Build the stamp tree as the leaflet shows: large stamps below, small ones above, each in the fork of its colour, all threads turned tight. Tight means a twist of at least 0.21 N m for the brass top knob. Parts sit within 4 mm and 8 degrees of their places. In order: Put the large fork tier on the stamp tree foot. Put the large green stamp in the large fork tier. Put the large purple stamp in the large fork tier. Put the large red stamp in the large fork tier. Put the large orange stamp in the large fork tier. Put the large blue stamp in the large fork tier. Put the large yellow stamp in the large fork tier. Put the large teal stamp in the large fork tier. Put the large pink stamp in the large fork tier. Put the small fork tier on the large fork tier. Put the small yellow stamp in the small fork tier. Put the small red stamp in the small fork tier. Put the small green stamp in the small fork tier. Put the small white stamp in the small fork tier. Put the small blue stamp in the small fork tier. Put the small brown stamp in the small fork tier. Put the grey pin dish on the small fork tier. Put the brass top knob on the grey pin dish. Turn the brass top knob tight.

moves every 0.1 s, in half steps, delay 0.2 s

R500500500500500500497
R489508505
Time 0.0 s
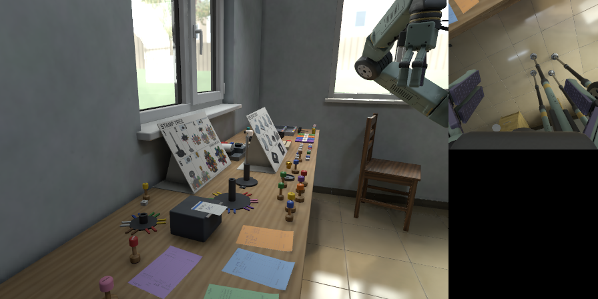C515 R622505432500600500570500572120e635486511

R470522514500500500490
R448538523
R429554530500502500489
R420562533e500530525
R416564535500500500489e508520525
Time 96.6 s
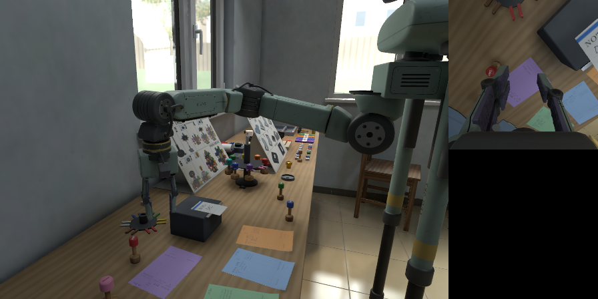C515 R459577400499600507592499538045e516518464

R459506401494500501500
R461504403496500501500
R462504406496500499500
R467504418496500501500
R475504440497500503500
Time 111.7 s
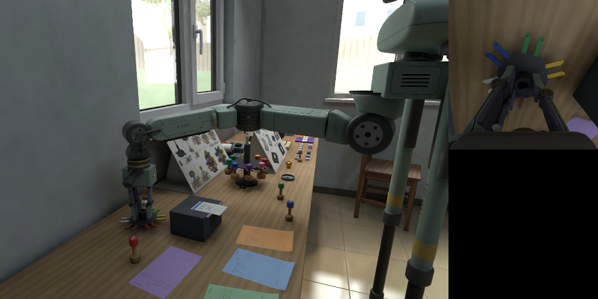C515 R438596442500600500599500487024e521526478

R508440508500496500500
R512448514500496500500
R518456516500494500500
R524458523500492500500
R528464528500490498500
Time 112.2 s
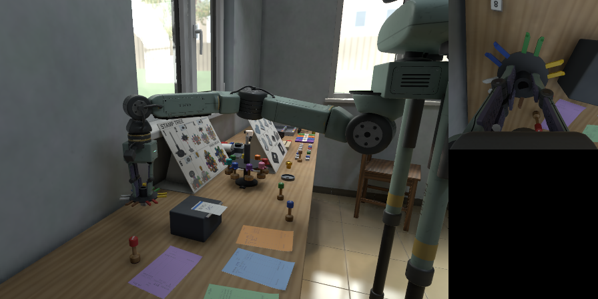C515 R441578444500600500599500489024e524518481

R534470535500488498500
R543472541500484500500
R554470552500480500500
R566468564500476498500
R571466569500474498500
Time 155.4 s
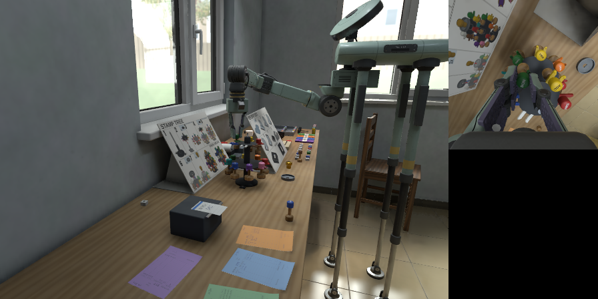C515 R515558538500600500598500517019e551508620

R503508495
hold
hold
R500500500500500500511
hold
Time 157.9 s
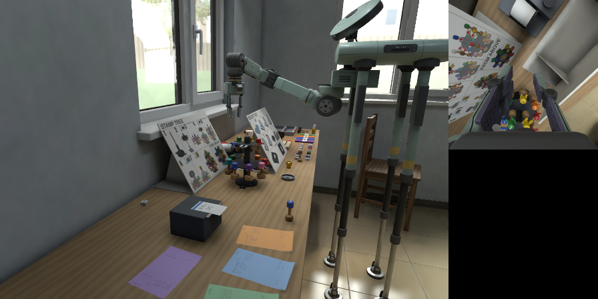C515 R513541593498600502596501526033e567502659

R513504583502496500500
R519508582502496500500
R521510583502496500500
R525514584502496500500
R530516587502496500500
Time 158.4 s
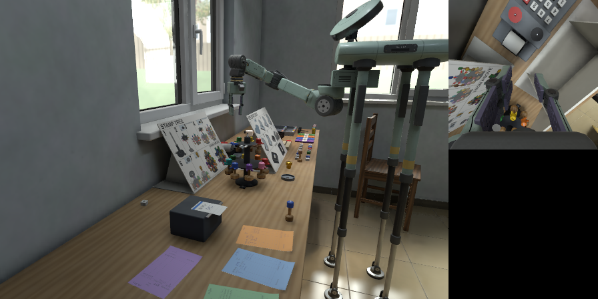C515 R517543613498600503596501529036e578505675

R534520593502496500500e573496554
R536522596502494500503e581490550
R539522599502494500500
R537522598502496500500
R535522596502496500500
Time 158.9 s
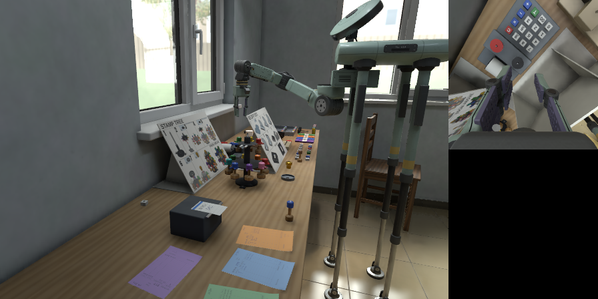C515 R527549642498600505594501534039e598507690

R537522600504496501500e584496530
R539522599502496501500e586490524
R539520599502494500500
R537522600502494500500
R536522600502496500503
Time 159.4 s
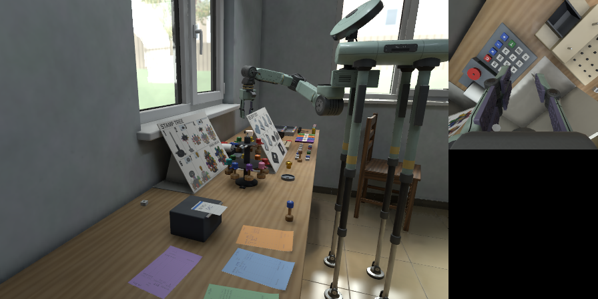C515 R536554666497600506592501538039e619509698

R536522596502496500500
R536522596504496501500
R537524600504496501500
R537522600502496500500
R537522598502494500500
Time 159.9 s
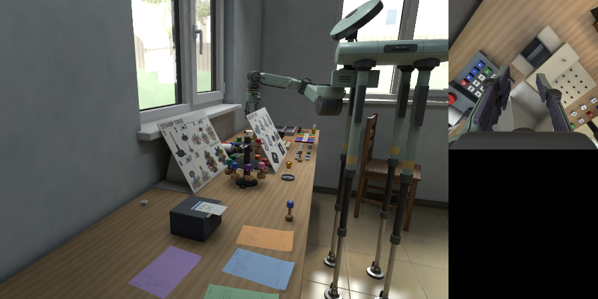C515 R546560693496600508591500542042e636516702

R537522598502494501500
R537522598502496501500
R537522600502496501503
R537522598502496501500
R536522596504496501500
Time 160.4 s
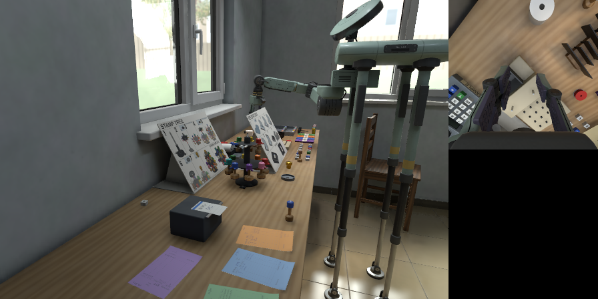C515 R557567723495599509588501547044e647521703

R536522596504494501500
R537520598
R537522600502496501500
R537522600502494501500
R536522596504494501503
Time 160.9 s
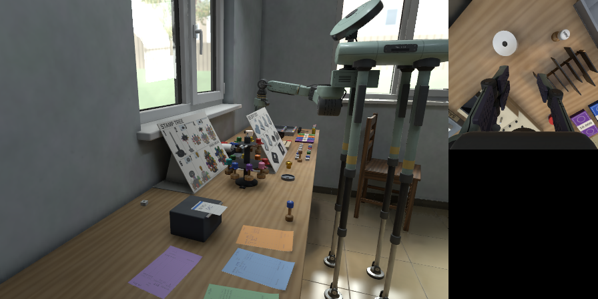C515 R566572747493599510586501550045e650525703

R533520589
R526516572502498500500
R517510549502498500500
R506504525
hold
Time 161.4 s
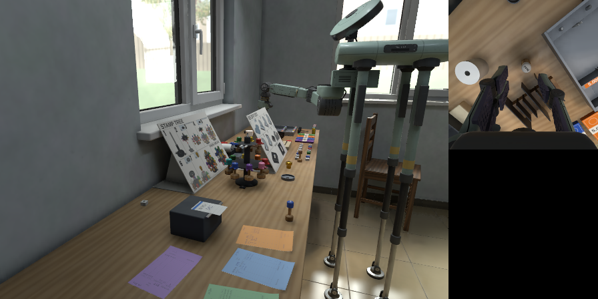C515 R574578769493599511585500553048e646528703

hold
hold
R498518499500500500493
R496536499500500502487
R494550500
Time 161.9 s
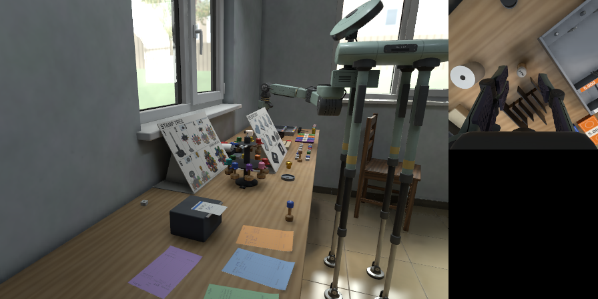C515 R574579770493599511585500553047e646528703

R494550501
R496544501
R497534503
R499518502
hold
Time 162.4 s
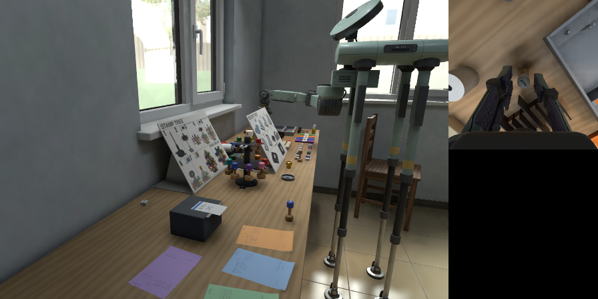C515 R573591770492599511585501553035e646534704

R500500500
R500500500500500500465
hold
hold
hold
hold
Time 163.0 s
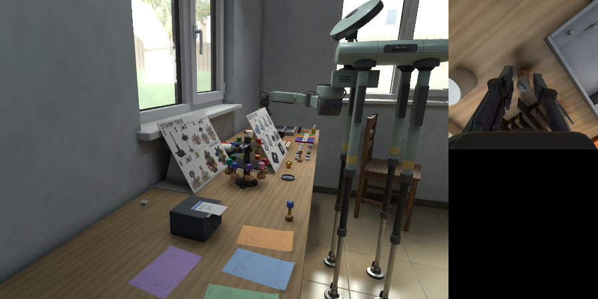C515 R573591770492599511585501553026e646535704

hold
hold
hold
R500496500
R501476498
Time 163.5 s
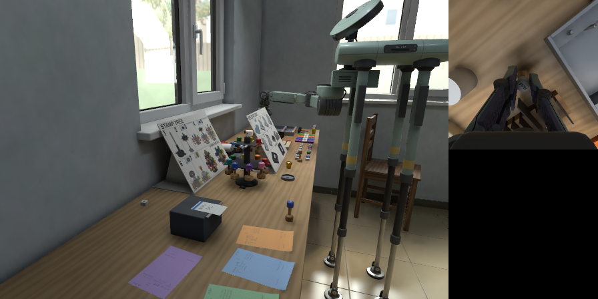C515 R573591770492599511585501553019e646535704

R502452493
R506424490
R508408490
R507414488
R506430482e507470496
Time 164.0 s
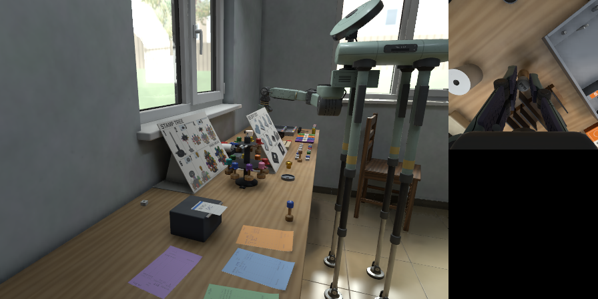C515 R573579769492599512585501553019e647527703

R502446475e508480498
R500458467
R500466452
R499470438
R497468420
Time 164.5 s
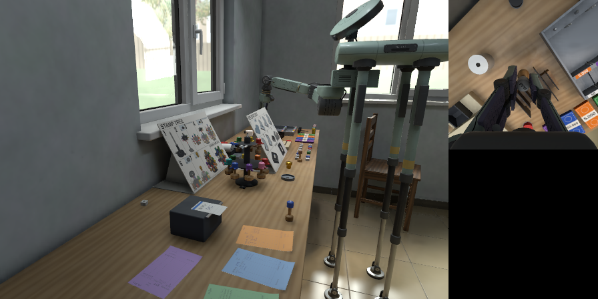C515 R574563762492599512585500553019e652521702

R495464406500502498500
R495464398
R495464396
R495462396
R495464398496502501500
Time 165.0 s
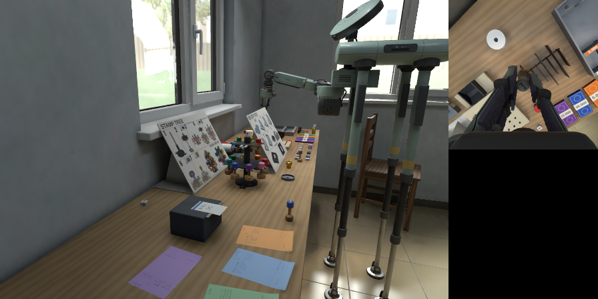C515 R574554738493599513585499553019e661515699

R495464396
R495462396
R494462394498502499500
R495464396
R495464398
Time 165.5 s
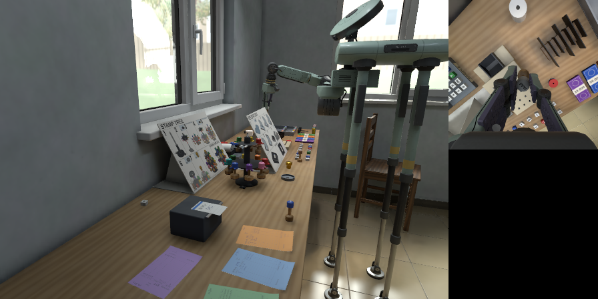C515 R573543709492599512586500552019e664508696

R495462396498502500500
R492462395
R493462397
R493464397e464472497
R493466397498502500500e451482502
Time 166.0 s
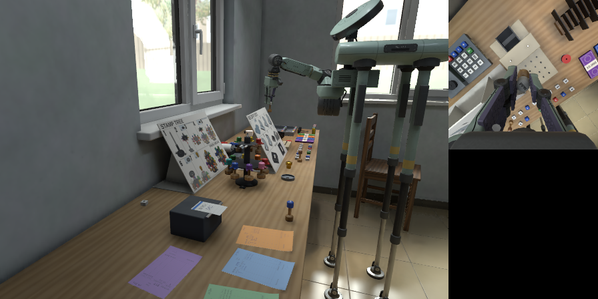C515 R572532679493599513586500550019e659498694

R489472398e439486505
R488478410e435490506
R492488444e454496505
R497496480e481504505
Re499504502
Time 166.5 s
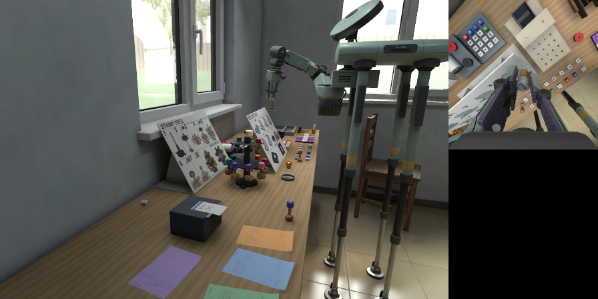C515 R570526656493599513587500550019e646494694

hold
R496498493
R489498457
R481498418500502500500e436476491
R476498395e412474487
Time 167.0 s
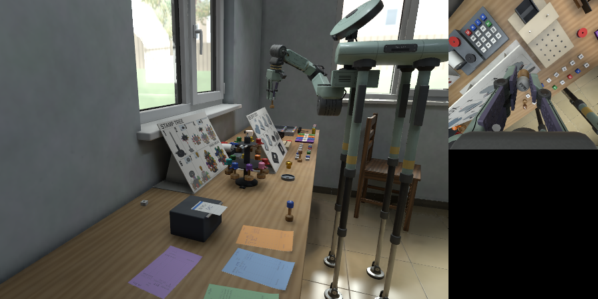C515 R569525651493599512587500549019e643493694

R473498393e412466477
R475500393498502500500e402474471
R475500391e387488471
R473500393e385492461
R473500391e379500452
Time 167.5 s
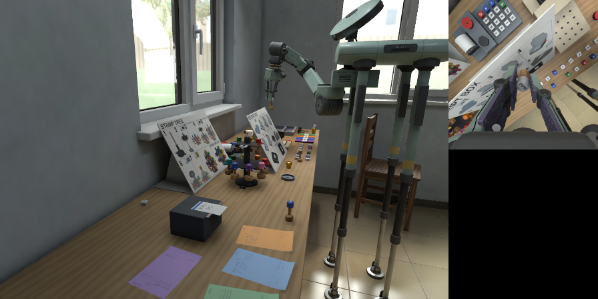C515 R563525625493599513588500548019e617486687

R475500391498502500500e374510443
R475500393e380512433
R474500395e399502424
R474500395e409502418
R475500391498502500500e417502409
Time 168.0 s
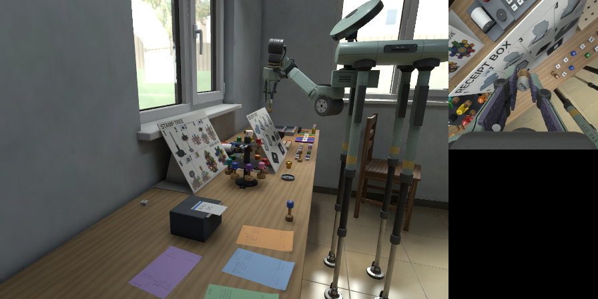C515 R556525596494599512588500547019e586486669

R475500391e431498404
R474498395e434510403
R474498395499500502500e442510401
R473502393e458500397
R473500391499502502500
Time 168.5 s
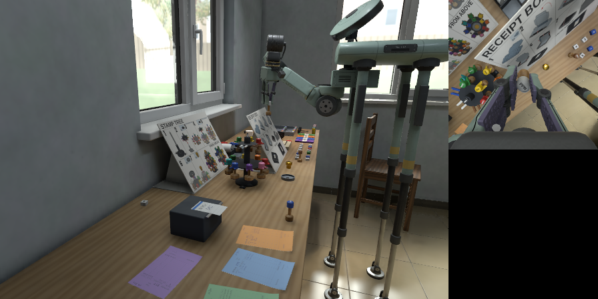C515 R550525567494599512589499546019e566487643

R473500393
R473500393
R473500393498502500500
R472500396
R474500405
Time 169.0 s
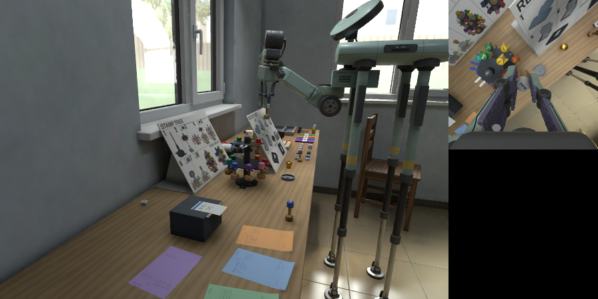C515 R543525537494599513590499545019e561487613

R477502415499500502500
R475506434
R473510451
R468516463
R464524472
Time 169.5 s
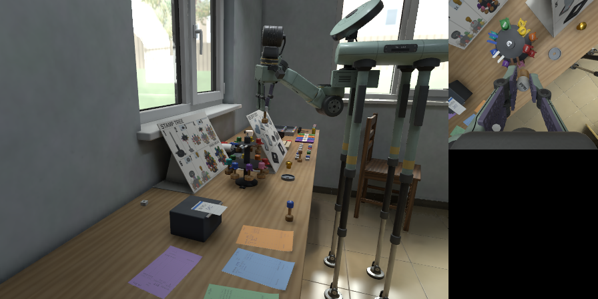C515 R537526513494599513590500544019e563490590

R459532484
R454538491500502500500
R443552494
R435562496
R442556498499500502500e495524487
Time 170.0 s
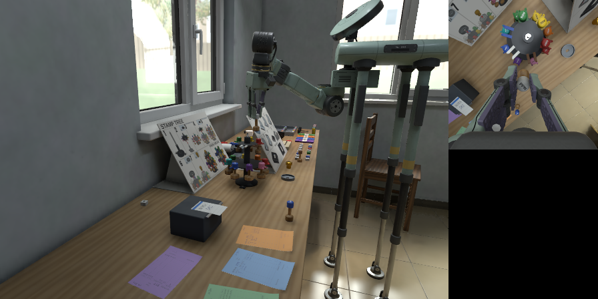C515 R527534508495599513590499543019e562497581

R459536500
R480516501
hold
hold
hold
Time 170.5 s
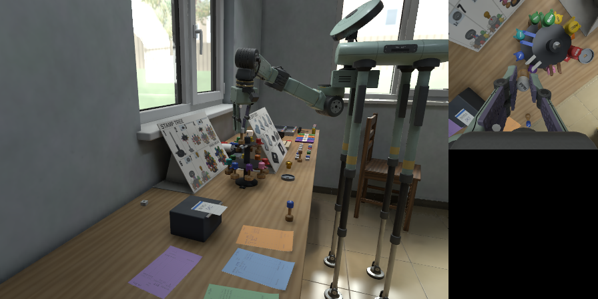C515 R516545508494599512590500543019e561502579

R500500500
R500504500
R500520502
R503538505
R505548511
R505546513
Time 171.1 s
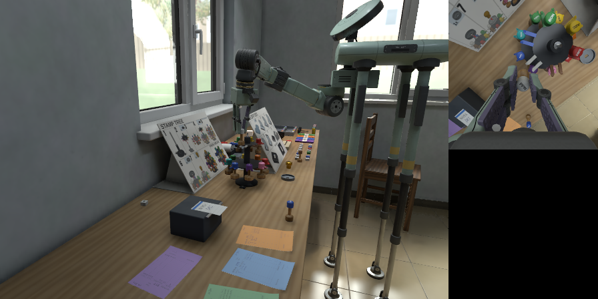C515 R516547508493599512590501543019e560503581

R507534519
R510522522
R510514524500502498500
R508512525
R507510519
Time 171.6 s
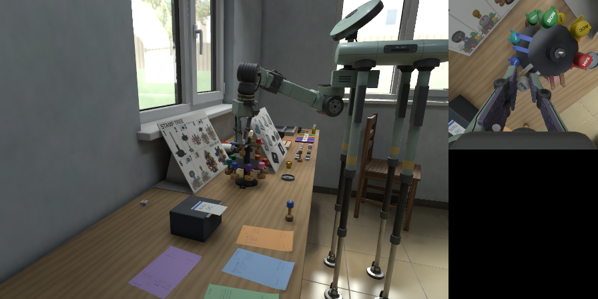C515 R518557513493599512590501543019e556505590

R505512513
hold
hold
hold
hold
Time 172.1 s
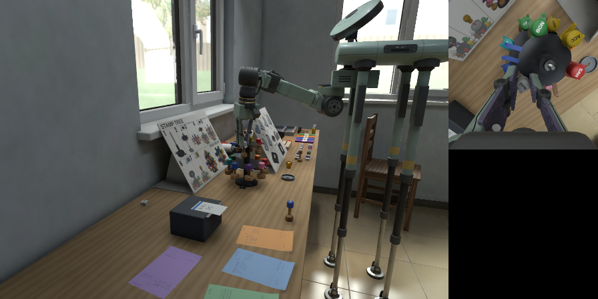C515 R519559517494599512591500542019e555505594

R500500500500500500511
hold
hold
hold
hold
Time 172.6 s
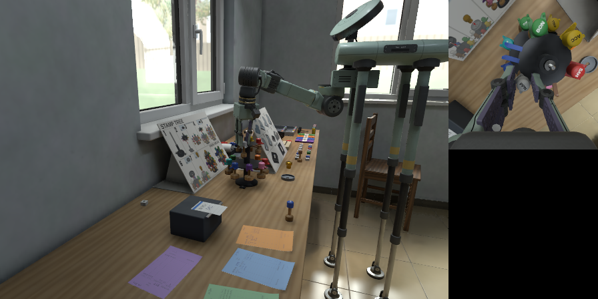C515 R519559517494599512591500542031e555505594

hold
R501488498
R501468496
R503454495
R503450495
R503464495
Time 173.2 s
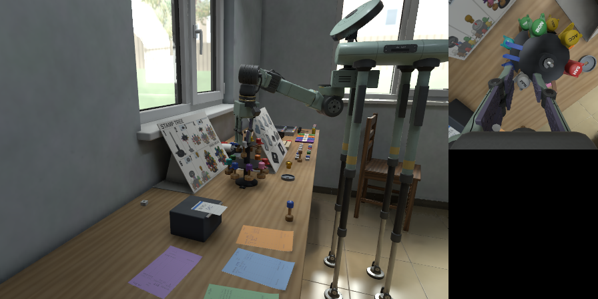C515 R520555516494599512591500542031e556503592

R501484498
hold
R500500500
hold
B499501500
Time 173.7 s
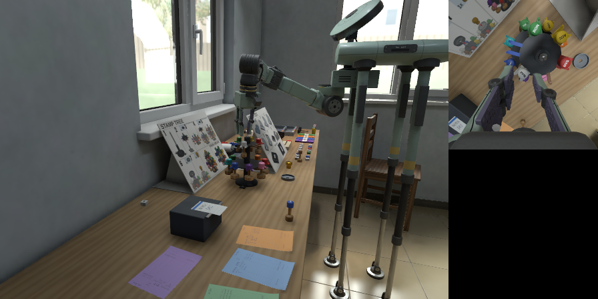C515 R520549515494599512591500542031e557501591

B495506500
B488513500
B482520499
B477526499
B472531499
B469535499
